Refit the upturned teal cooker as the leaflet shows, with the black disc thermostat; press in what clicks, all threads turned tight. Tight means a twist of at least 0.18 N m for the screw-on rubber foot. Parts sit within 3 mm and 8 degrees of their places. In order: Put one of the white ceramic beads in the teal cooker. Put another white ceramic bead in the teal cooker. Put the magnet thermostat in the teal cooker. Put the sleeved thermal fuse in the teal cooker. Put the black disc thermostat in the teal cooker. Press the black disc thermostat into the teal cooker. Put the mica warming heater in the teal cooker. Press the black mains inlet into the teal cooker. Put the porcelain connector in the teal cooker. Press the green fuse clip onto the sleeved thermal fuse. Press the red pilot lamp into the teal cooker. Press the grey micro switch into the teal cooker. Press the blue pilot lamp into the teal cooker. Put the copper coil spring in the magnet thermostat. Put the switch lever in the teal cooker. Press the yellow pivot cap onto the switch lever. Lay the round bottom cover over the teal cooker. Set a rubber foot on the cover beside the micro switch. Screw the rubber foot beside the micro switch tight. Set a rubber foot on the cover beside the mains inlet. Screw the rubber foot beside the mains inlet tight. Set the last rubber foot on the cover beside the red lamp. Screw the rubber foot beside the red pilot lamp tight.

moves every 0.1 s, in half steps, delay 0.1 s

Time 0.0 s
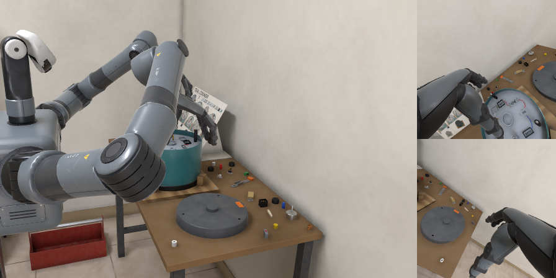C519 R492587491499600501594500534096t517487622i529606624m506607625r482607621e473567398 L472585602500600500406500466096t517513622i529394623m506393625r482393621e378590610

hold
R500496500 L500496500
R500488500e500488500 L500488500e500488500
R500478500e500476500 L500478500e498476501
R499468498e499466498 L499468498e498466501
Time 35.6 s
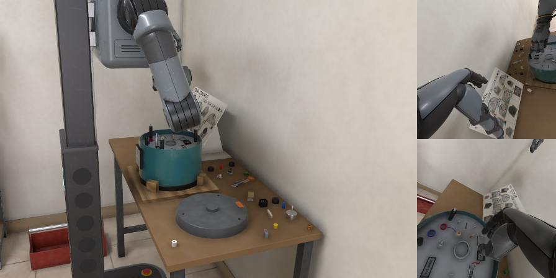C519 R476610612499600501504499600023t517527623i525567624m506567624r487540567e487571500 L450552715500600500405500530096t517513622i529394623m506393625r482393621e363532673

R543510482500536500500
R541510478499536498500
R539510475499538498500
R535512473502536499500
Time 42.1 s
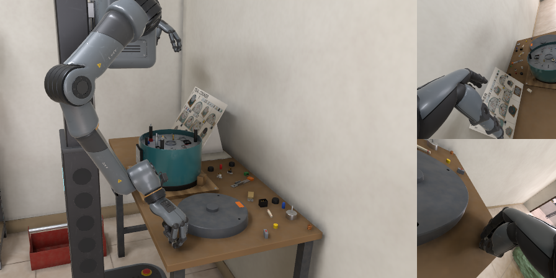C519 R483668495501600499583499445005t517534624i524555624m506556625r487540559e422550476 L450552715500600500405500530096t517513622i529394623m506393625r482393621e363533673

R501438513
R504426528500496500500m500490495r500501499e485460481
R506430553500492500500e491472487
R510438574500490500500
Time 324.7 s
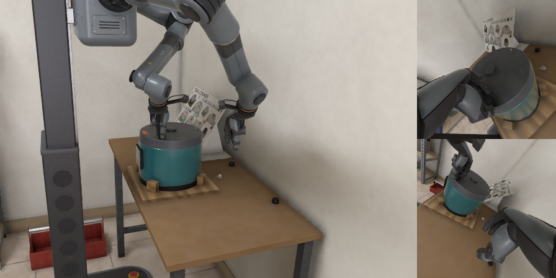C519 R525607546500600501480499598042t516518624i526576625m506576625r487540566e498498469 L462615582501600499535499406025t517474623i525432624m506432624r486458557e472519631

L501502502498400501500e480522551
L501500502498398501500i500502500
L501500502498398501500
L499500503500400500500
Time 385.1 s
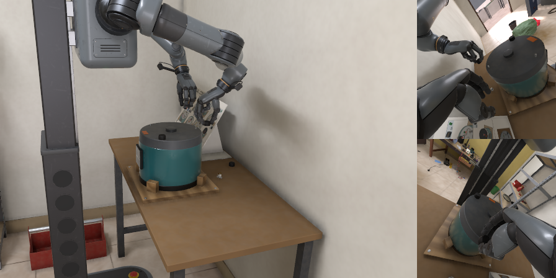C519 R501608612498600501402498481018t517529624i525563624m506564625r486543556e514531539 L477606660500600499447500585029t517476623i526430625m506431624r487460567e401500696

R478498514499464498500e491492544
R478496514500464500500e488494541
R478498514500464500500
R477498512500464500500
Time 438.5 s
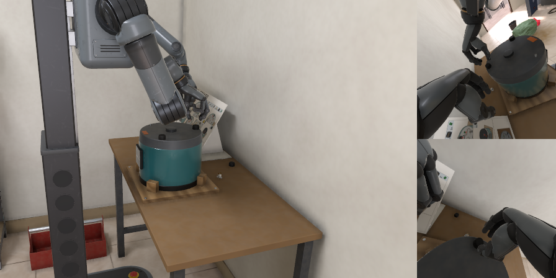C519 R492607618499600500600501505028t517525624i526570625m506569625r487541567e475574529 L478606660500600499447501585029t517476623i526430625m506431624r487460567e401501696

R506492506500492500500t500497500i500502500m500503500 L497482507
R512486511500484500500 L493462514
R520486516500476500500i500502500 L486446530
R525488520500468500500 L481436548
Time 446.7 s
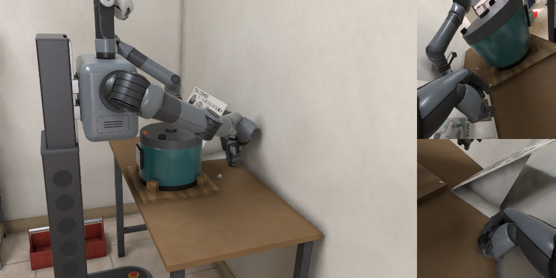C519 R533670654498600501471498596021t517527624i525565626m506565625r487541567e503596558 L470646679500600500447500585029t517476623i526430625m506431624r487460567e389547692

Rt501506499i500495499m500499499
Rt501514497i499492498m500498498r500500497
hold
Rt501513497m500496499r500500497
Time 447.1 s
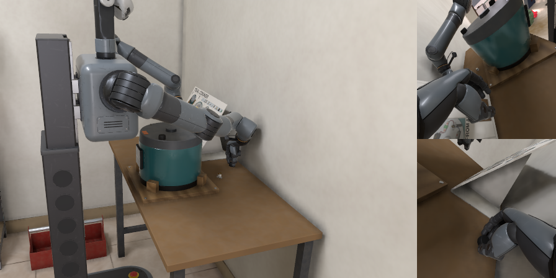C519 R533670654498600501471498596019t517528624i525563625m506563624r487541565e503596558 L470646679500600500447500585029t517476623i526430625m506431624r487460567e389547692

Rt501513497i499492498r500500497
Rr500500497
Rt502514496m500496498r500500497
Rr500500497
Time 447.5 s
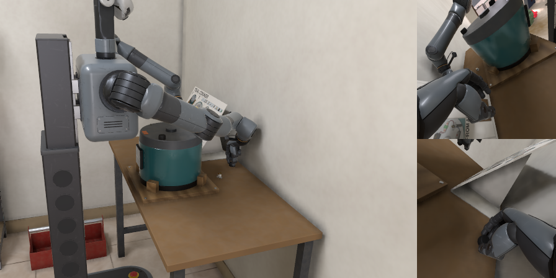C519 R533670654498600501471498596019t516528624i525563625m506563625r487541561e503596558 L470646679500600500447500585029t517476623i526430625m506431624r487460567e389547692

Ri499491497m500495498
Rt502514496r500501497
R500502500
R498502501t502515496
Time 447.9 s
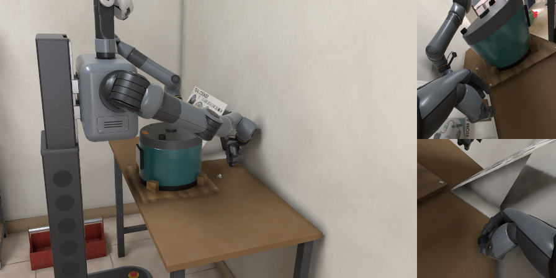C519 R533670654498600501471498596018t516528624i525563625m506563624r487541558e503596558 L470646679500600500447500585029t517476623i526430625m506431624r487460567e389547692

Rt503516495r500501499
Rt503518495i499490497m500494498
hold
hold
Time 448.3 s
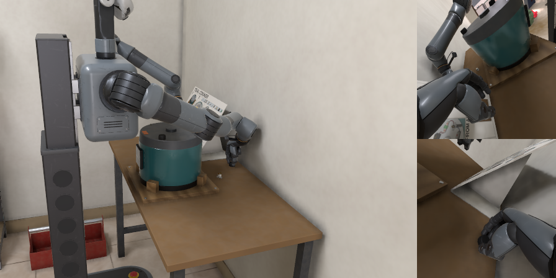C519 R533670654498600501471498596018t516528624i525563625m506563624r486542557e503596558 L470646679500600500447500585029t517476623i526430625m506431624r487460567e389547692

R499484498
R497460499500498500500
R496436498500496500500
R490420495500492500500
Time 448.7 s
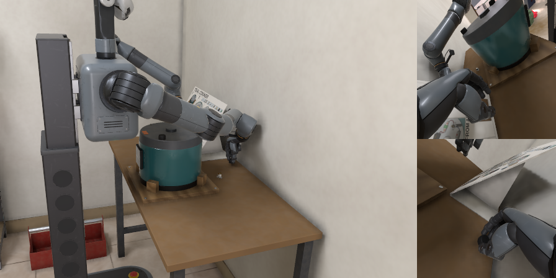C519 R533664654498600501470498595018t516528624i525563625m506563624r486542557e504595555 L470646679500600500447500585029t517476623i526430625m506431624r487460567e389547692

R476412489500482500500e530470473
R465412487498472501500e526464481
R460420486498468501500e520468487
R457430485499466503500
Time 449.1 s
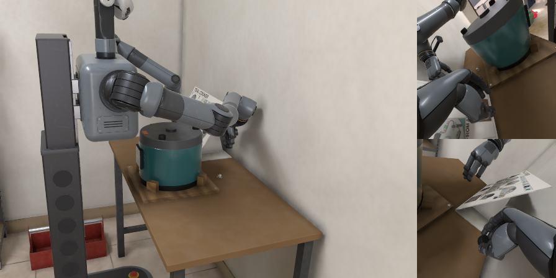C519 R526643652499600501453498588018t516529624i525563625m506563624r486542557e512587548 L470646679500600500447500585029t517476623i526430625m506431624r487460567e389547692

R457436485501464502500
R457442485500464500500
R457448485498464501500
R457452485498464501500
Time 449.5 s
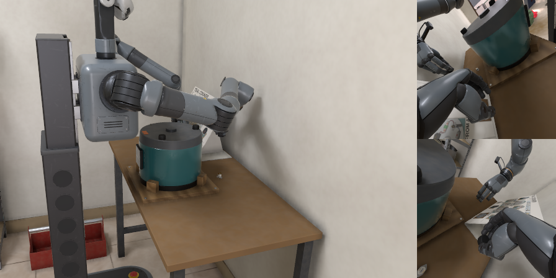C519 R518631649499600502434498575018t516529624i525563625m506563624r486542557e513584547 L470646679500600500447500585029t517476623i526430625m506431624r487460567e388547692

R455456486498466501500
R454458484500466500500
R456462483501464502500
R459464484498464501500
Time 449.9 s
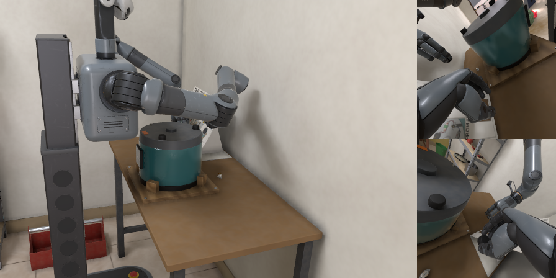C519 R507620645498600502414498551018t516529624i525563625m506563624r486542557e514580549 L470646679500600500447500585029t517476623i526430625m506431624r487460567e389547692

R457466485498466501500e498480516
R457470485498466501500e497484514
R457472485500466500500e497486514
R457472485500466500500
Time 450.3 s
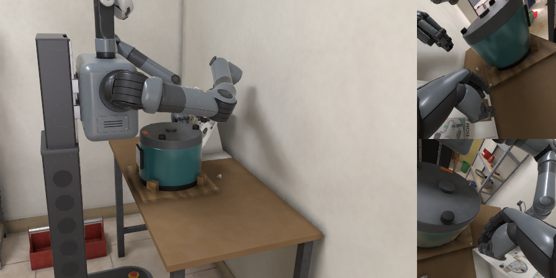C519 R498613642498600501404498527018t516529624i525563625m506563624r486542557e513577552 L470646679500600500447500585029t517476623i526430625m506431624r487460567e389547692

R459476484498466501500
R457478485498466501500
R457480485500466500500
R457484485500466500500
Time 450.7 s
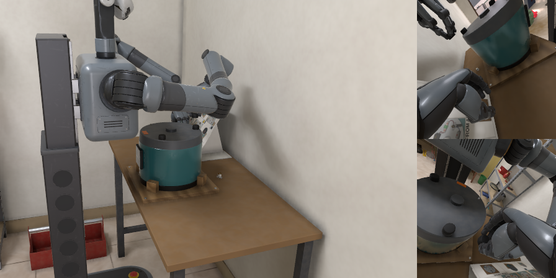C519 R488608638498600501400498501018t516529624i525563625m506563624r486542557e512575556 L470646679500600500447500585029t517476623i526430625m506431624r487460567e389546692

R459486484500466500500e496476517
R459490484500466500500e498466516
R462496486498468501500e497464514
R465498487498472501500e495470515
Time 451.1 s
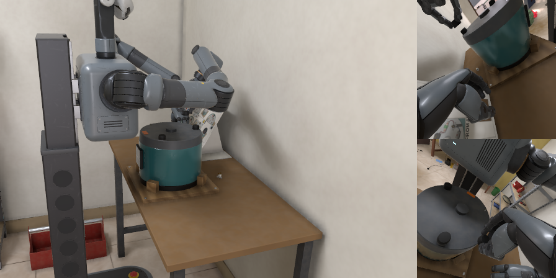C519 R479606635498600501403498475018t516529624i525563625m506563624r486542557e511569559 L470646679500600500447500585029t517476623i526430625m506431624r487460567e389547692

R475498490500480500500e496476512
R481500493500484500500e497482507
R491500494e499492503
Re500500500
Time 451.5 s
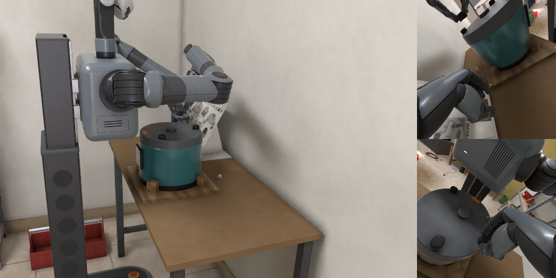C519 R475605633498600501407498463018t516529624i525563625m506563624r486542557e510565560 L470646679500600500447500585029t517476623i526430625m506431624r487460567e389547692

R500500500
hold
B499500500
L500500500 B491500500
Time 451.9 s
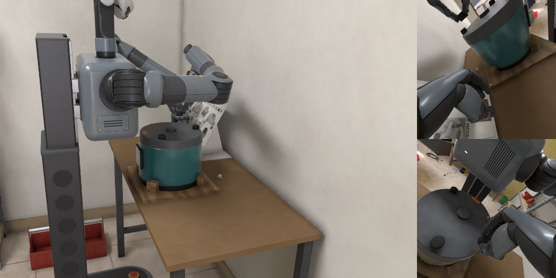C519 R475606633498600501407498463018t516529624i525563625m506563624r486542557e510565560 L470646679500600500447500585029t517476623i526430625m506431624r487460567e389546692

Rt503517495i499489496m500495498 B476500500
B461500500
B452500501
B450500501
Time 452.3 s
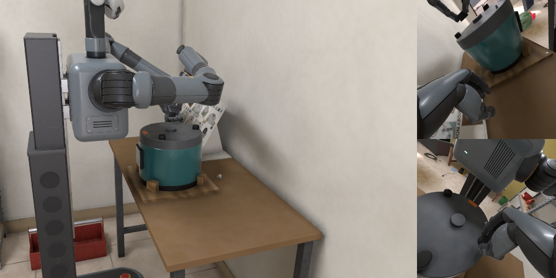C519 R461606628498600501407498464018t517528624i525563625m506563624r486542557e496565554 L456646673500600500447500585029t517476623i526430625m506431624r487460567e375546686

B454500501
B466500500
B482500500
hold
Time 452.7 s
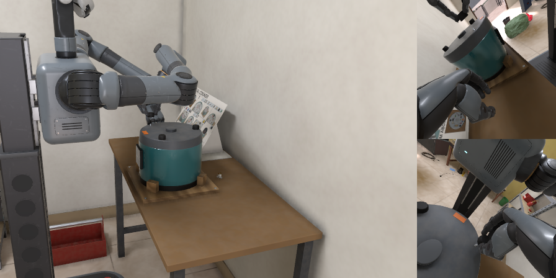C519 R445605622498600501407499463018t517528624i525563625m506563624r486542557e482565549 L441645667501600501447500585029t517476623i526430625m506431624r487460567e361546680

hold
hold
hold
hold
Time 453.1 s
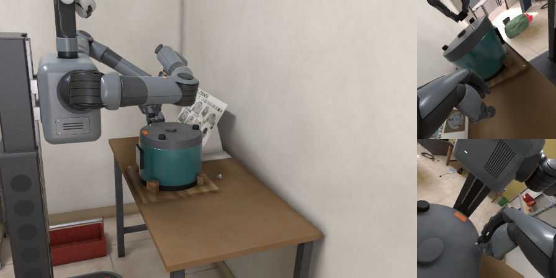C519 R447606622498600501407498463018t517528624i525563625m506563624r486542557e483565549 L442646668500600500447500585029t517476623i526430625m506431624r487460567e361546681

hold
hold
R501502502
R494502509
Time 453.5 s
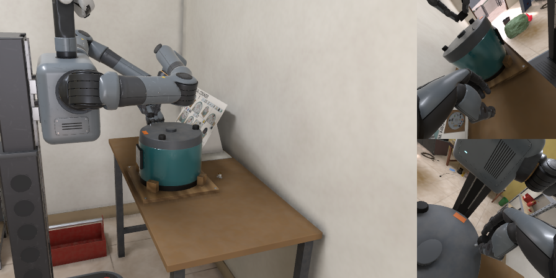C519 R447606622498600501407498463018t517528624i525563625m506563624r486542557e482565549 L442646668500600500447500585029t517476623i526430625m506431624r487460567e361546681

R488504515500498500500e491486515
R490508514e491482515
R493510512e493486512
R497508507e495494508
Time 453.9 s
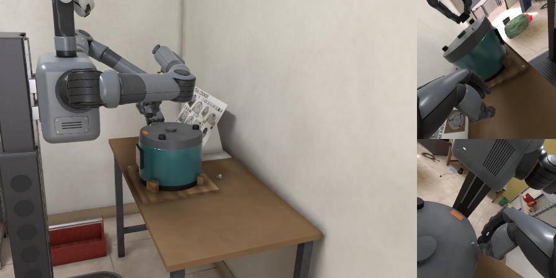C519 R445607625498600501407498462018t517528624i525563625m506563624r486542557e481562552 L442646668500600500447500585029t517476623i526430625m506431624r487460567e361546681

Re500498500
Rt502516495i499488496
R499500498
hold
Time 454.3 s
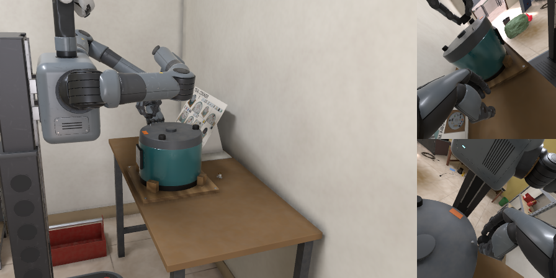C519 R445608625498600501407498463018t517528624i525563625m506563624r486542557e481562552 L442646667500600500447500585029t517476623i526430625m506431624r487460567e361546681

hold
Re501484502
R502500499e500460500
Re497442502
R502498499e492434505
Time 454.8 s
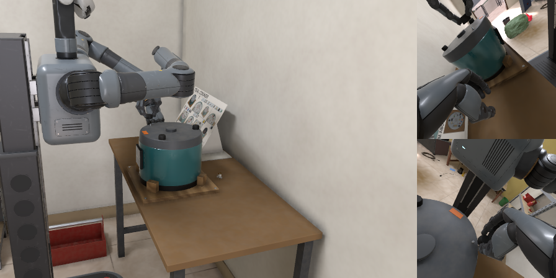C519 R445608625498600501407498462018t517528623i525563625m506563624r486542557e480555552 L442646668500600500447500585029t517476623i526430625m506431624r487460567e361546681

Re487438506
R503498501e486448504
Re491470504
hold
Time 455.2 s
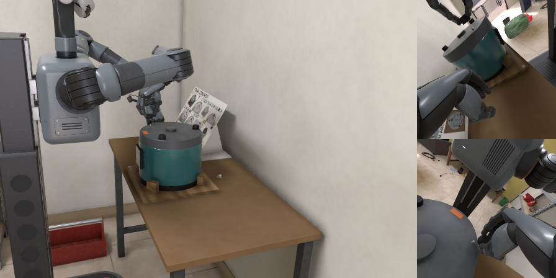C519 R445608626498600501407498462018t517528623i525563625m506563624r486542557e478544553 L442646668500600500447500585029t517476623i526430625m506431624r487460567e361546681

hold
R503506493499500498500
R504512488
R505514485
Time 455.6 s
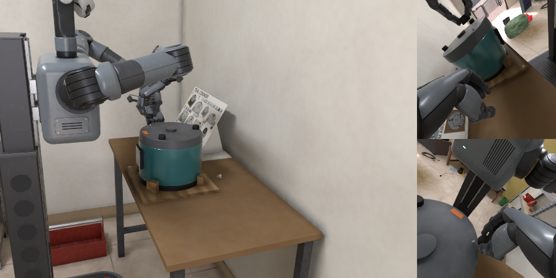C519 R445608625498600500407498462018t517528623i525563625m506563624r486542557e478544553 L442646668500600500447500585029t517476623i526430625m506431624r487460567e361546681

R504514488
R503512491
R501512494
R501510497
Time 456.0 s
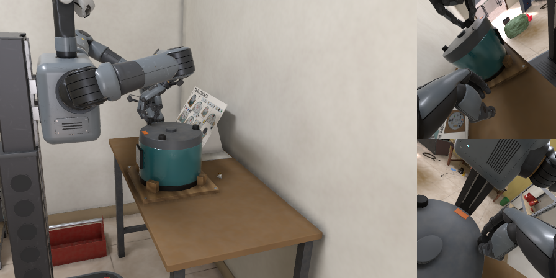C519 R446611622498600500407498462018t517528623i525563625m506563624r486542557e480545551 L442646667500600500447500585029t517476623i526430625m506431624r487460567e361546681

R501508497
R501506497
R502504496
R502504499
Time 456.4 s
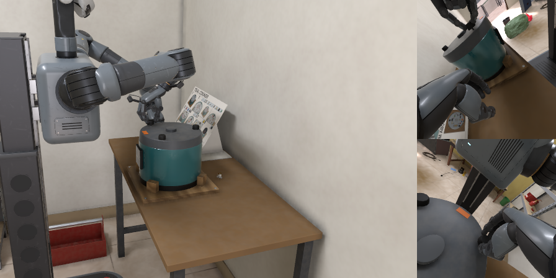C519 R446613622498600500407498462018t517528623i525563625m506563624r486542557e480546551 L442646668500600500447500585029t517476623i526430625m506431624r487460567e361546681

R504502502
R502502503
R498502504
R497500502
